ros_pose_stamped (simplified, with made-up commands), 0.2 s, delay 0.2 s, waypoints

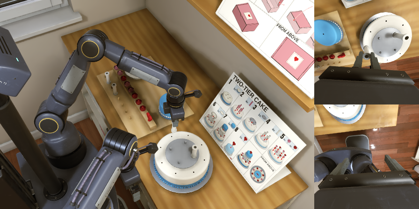R 200 -200 332, 0 0 -100, 0 -100 0, 110. L 492 9 198, 0 -1 -100, -30 -95 1, 22. Base. Camera 95 -614 1238, 28 55 -78, 88 -47 -1
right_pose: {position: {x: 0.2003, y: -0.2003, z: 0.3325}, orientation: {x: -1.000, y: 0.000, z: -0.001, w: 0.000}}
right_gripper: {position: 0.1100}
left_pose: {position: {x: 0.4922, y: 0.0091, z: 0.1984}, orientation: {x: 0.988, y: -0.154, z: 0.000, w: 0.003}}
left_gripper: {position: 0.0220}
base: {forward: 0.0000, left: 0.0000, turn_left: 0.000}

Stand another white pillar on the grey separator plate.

right_pose: {position: {x: 0.2003, y: -0.2008, z: 0.3324}, orientation: {x: -1.000, y: 0.000, z: 0.000, w: 0.000}}
left_pose: {position: {x: 0.5124, y: -0.0494, z: 0.1924}, orientation: {x: 0.979, y: -0.204, z: 0.002, w: 0.005}}
left_gripper: {position: 0.0000}
base: {forward: 0.0002, left: -0.0003, turn_left: 0.000}
